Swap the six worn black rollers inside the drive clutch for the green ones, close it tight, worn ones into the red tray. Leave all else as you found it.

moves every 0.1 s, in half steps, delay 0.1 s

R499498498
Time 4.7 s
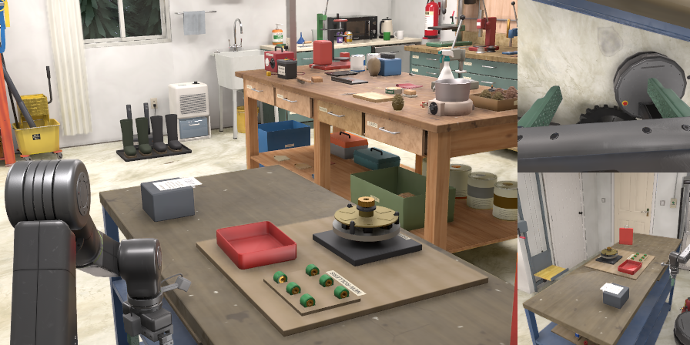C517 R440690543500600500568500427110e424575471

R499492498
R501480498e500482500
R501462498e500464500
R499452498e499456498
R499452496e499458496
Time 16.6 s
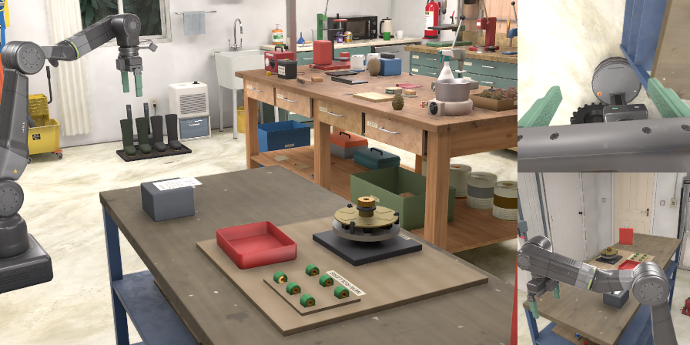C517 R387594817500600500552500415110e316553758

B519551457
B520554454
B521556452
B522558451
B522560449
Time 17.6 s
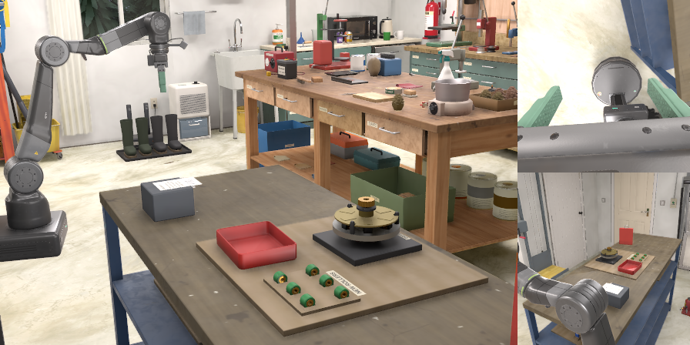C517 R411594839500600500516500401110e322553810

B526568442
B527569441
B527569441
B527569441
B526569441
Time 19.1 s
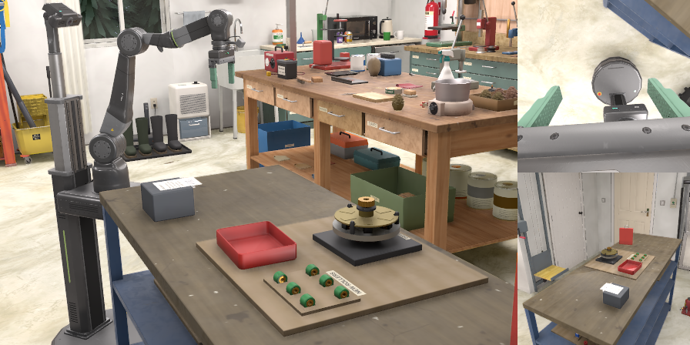C517 R464594850500600500452500412110e377553882

B520553454
B519551457
B518548459
B516545461
B515542464
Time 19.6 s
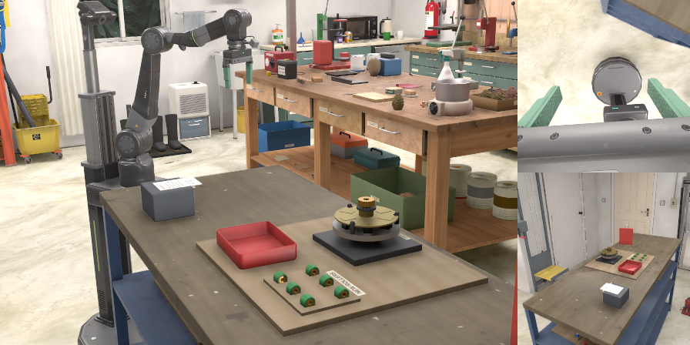C517 R478594847500600500438500422110e398553894

B514539467
B513536470
B511533473
B510529476
B509525479
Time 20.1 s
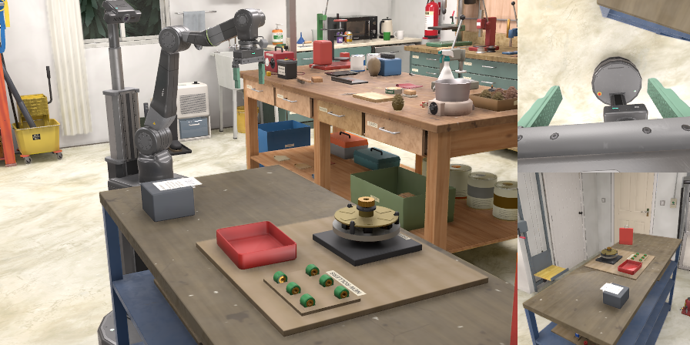C517 R488594844500600500429500430110e414553900

B507521482
B506517485
B505513488
B503510492
B501506495
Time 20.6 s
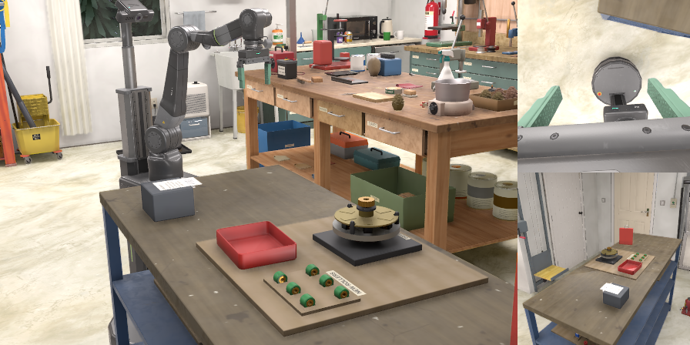C517 R492594841500600500425500434110e423553902

hold
B501502498
B503506495
B504511491
B505515488
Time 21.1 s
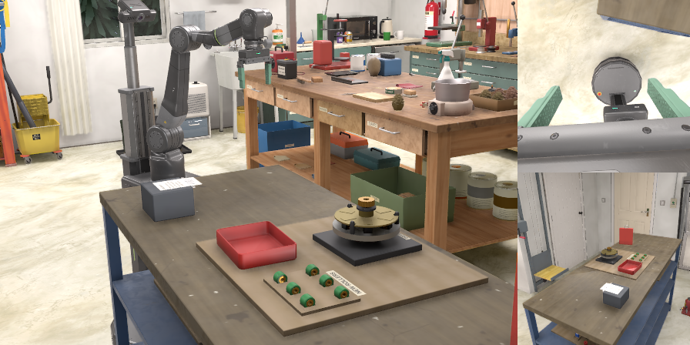C517 R492594841501600500424500435110e425553902

B506519485
B508522482
B509526478
B510529475
B511533472
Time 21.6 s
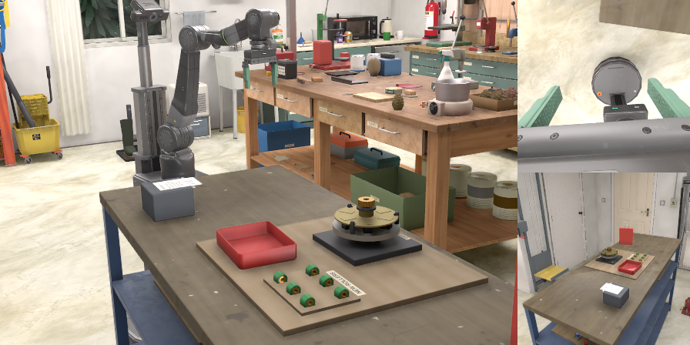C517 R498594838501600500419500441110e434553904

B513536470
B515540467
B516543464
B517546461
B518549459
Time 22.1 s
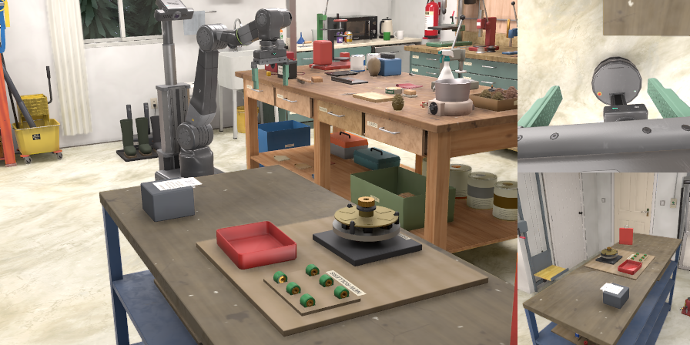C517 R507594832500600500413500452110e451553905

B519551457
B520554454
B521556452
B522558451
B523560449
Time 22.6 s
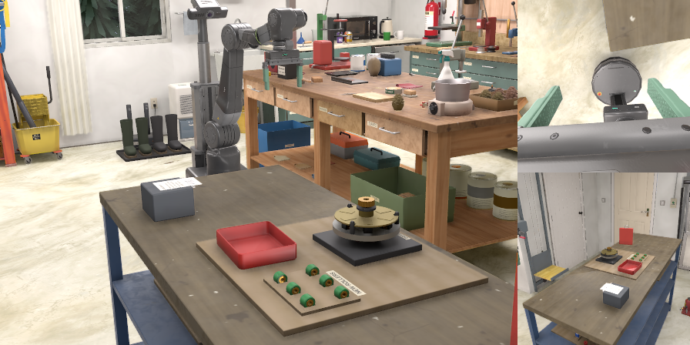C517 R518594822500600500405500468110e475553904

B524563447
B525564446
B525565445
B525566444
B526568443
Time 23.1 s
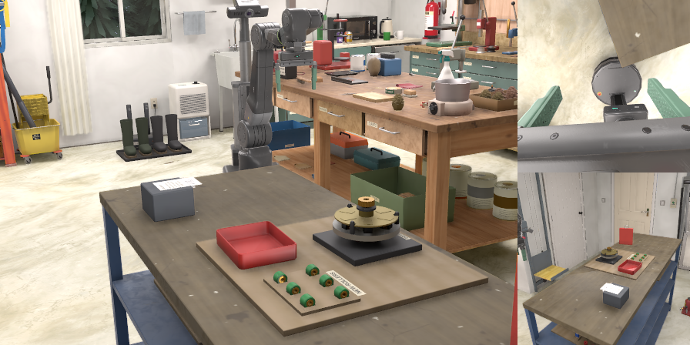C517 R528594807500600500401500488110e503553897

B527568442
B527568442
B526569441
B526569441
B527569442
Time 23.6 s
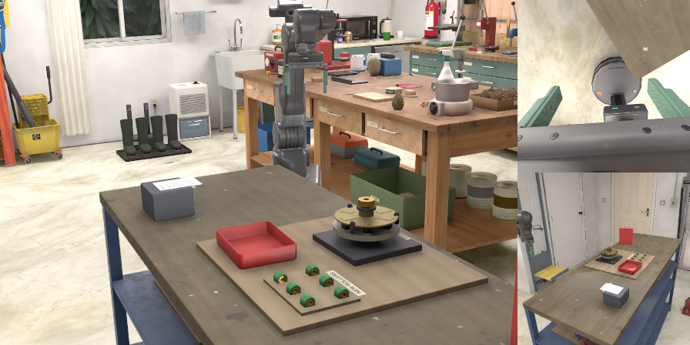C517 R535594790500600500401500511110e531553882

B527569442
B527568442
B526567443
B525566444
B525565445
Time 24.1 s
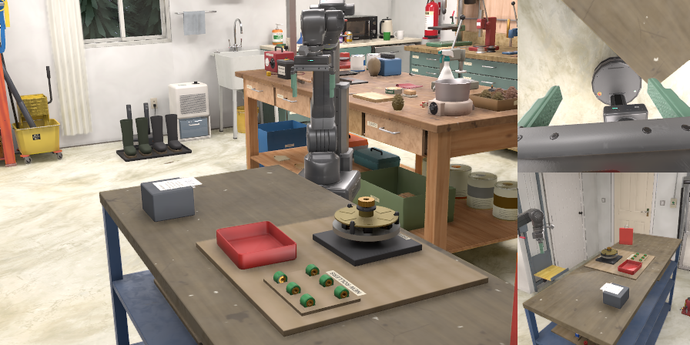C517 R539594771500600500405500532110e555553862

B524563446
B524562448
B523560449
B522558451
B521556453
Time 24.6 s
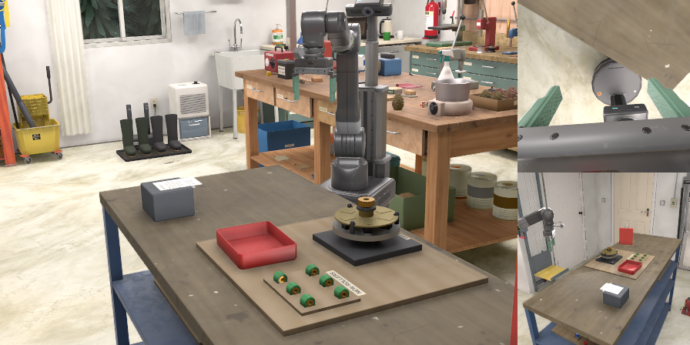C517 R538594753500600500414500551110e573553839

B520554455
B519551457
B518548459
B517545461
B515542464
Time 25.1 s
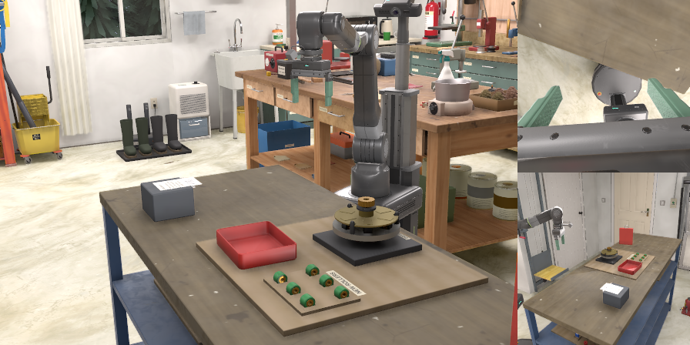C517 R535594739500600500424500565110e584553817

B514539467
B513536470
B511533473
B510529476
B509525479
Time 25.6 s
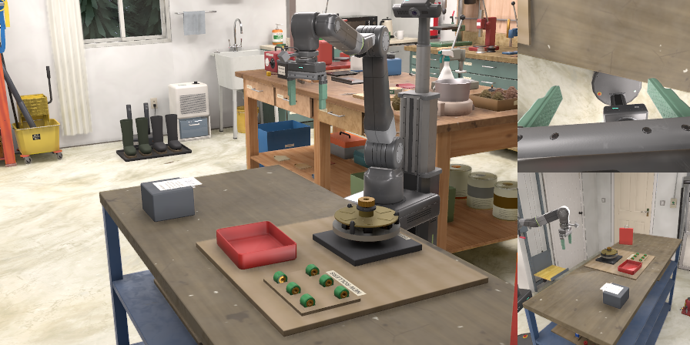C517 R531594730500600500432500573110e589553801

B507521482
B506517485
B505514488
B503510492
B502506495
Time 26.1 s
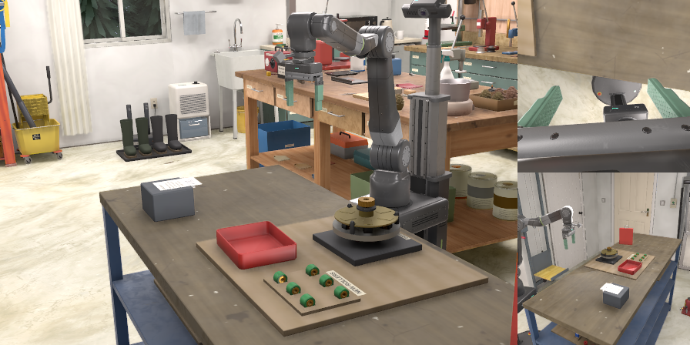C517 R529594725500600500437500577110e591553792

hold
B501504499
B501510498
B503518495
B504524493
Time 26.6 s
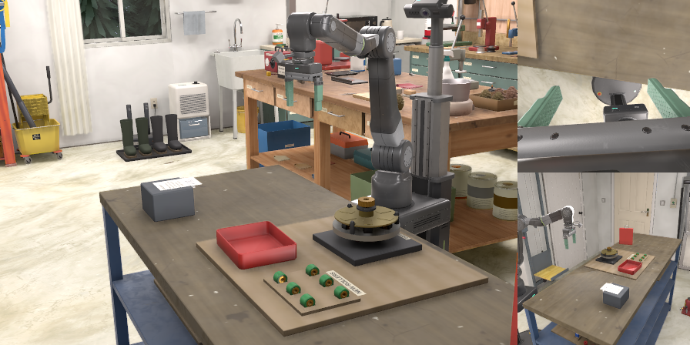C517 R529594724500600499437500578110e592553789

B505530491
B506536490
B507542488
B508547487
B509551485
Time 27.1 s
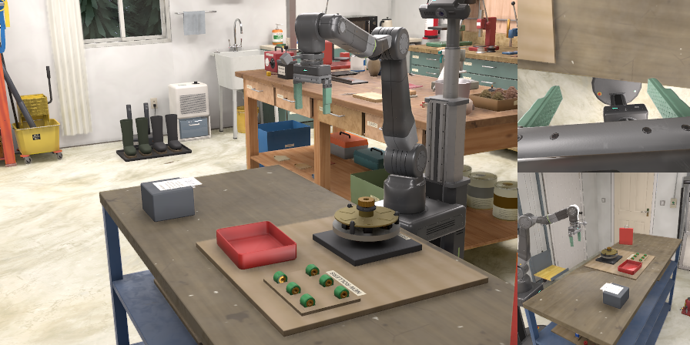C517 R535594710500600499441500580110e600553775

B510556484
B511560483
B511563482
B512565481
B512567480
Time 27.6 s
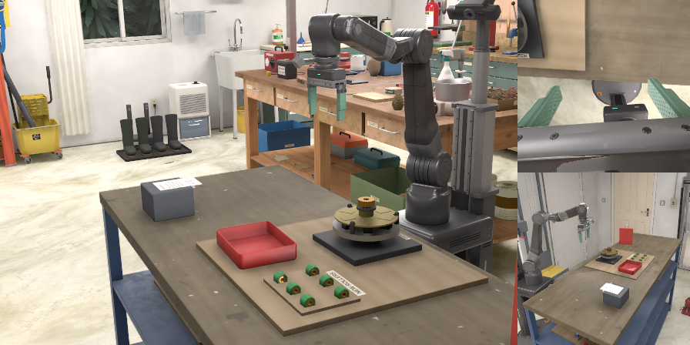C517 R543594686500600500446500584110e611553748

B512569480
B512570480
B513570480
B513569480
B512568480
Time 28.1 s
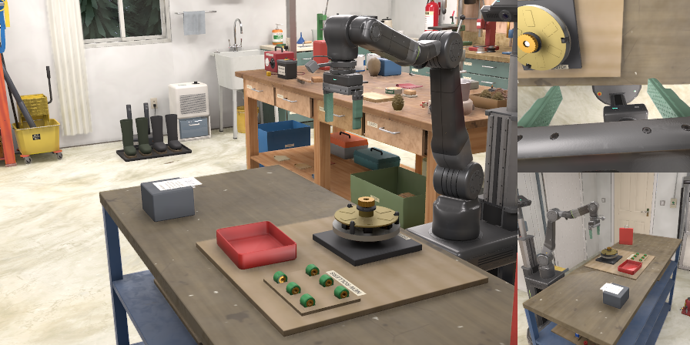C517 R550594658500600500453500588110e623553714

B512566481
B512564482
B511561483
B510557483
B509553484
